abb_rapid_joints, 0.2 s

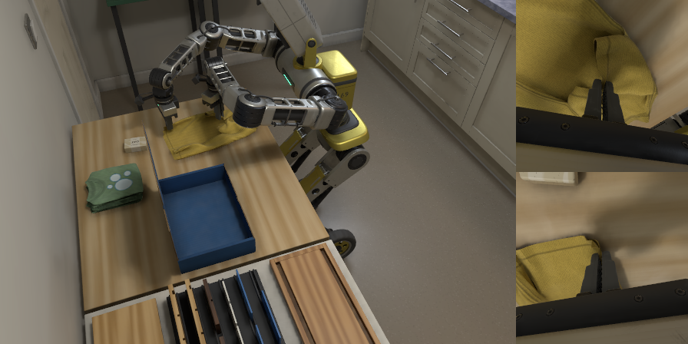R joints 109 7 -111 57 -67 87 37, 551 -58 32, 2 -6 -100, 16 -99 6, 3. L joints 109 8 -95 97 -71 86 29, 363 -43 40, 0 0 -100, -85 -52 0, 4. Torso joints 232. Base. Camera 613 1231 1052, -21 -67 -71, -95 32 -2
T_ROB_R: MoveAbsJ [109.1,6.7,-111.5,57.1,-66.9,87.0,36.8], vmax, fine, tool0;
T_ROB_R: g_MoveTo 3.3;
T_ROB_L: MoveAbsJ [109.2,8.1,-94.5,97.0,-71.4,85.8,28.8], vmax, fine, tool0;
T_ROB_L: g_MoveTo 4.2;
Set_torso [231.8];
Set_base [0.0,0.0,0.0];

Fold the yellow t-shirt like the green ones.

T_ROB_R: MoveAbsJ [110.0,4.1,-112.5,56.0,-67.9,88.6,37.9], vmax, fine, tool0;
T_ROB_R: g_MoveTo 5.4;
T_ROB_L: MoveAbsJ [110.1,8.8,-94.3,97.8,-70.5,86.3,31.8], vmax, fine, tool0;
T_ROB_L: g_MoveTo 6.0;
Set_base [-0.2,0.0,0.0];
